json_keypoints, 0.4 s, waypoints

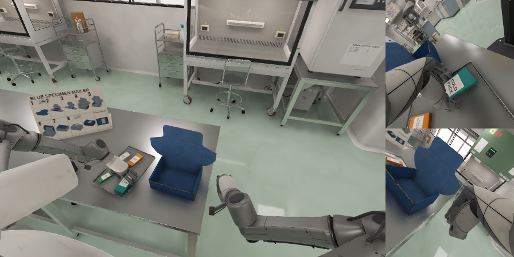R 525 -205 164, 24 9 -97, 90 35 26, 0, tips 23 48 87, 19 51 134, 7 47 81, -11 44 72. L 528 287 25, 6 -4 -100, 8 100 -4, 66, tips 12 -10 134, 25 -92 135, 7 -92 135, -11 -93 131. Base. Camera 83 -193 894, 72 19 -66, 28 -96 3
{"right": {"points": [496.4, -215.7, 280.0, 516.4, -208.4, 161.5, 534.4, -201.4, 166.6], "thumb": [22.5, 47.9, 86.9], "index": [18.8, 51.1, 134.3], "middle": [7.1, 47.2, 80.6], "ring": [-10.9, 43.5, 71.6]}, "left": {"points": [520.0, 292.2, 144.2, 531.2, 330.2, 23.0, 524.2, 244.3, 26.1], "thumb": [11.9, -9.9, 133.8], "index": [24.6, -92.3, 135.1], "middle": [6.6, -92.2, 135.4], "ring": [-11.2, -92.9, 131.2]}, "base": [0.0, 0.0, 0.000]}

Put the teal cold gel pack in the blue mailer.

{"right": {"points": [496.0, -215.7, 279.6, 515.9, -208.3, 161.0, 533.9, -201.3, 166.2], "thumb": [22.3, 48.3, 87.6], "index": [18.3, 52.3, 134.4], "middle": [7.4, 47.7, 80.0], "ring": [-11.0, 43.3, 72.0]}, "left": {"points": [521.4, 307.0, 144.3, 531.9, 344.9, 23.0, 525.5, 258.6, 26.3], "thumb": [11.6, -10.3, 133.8], "index": [24.5, -91.8, 135.1], "middle": [6.6, -91.6, 135.4], "ring": [-11.1, -92.3, 131.2]}, "base": [0.1, 0.0, 0.001]}
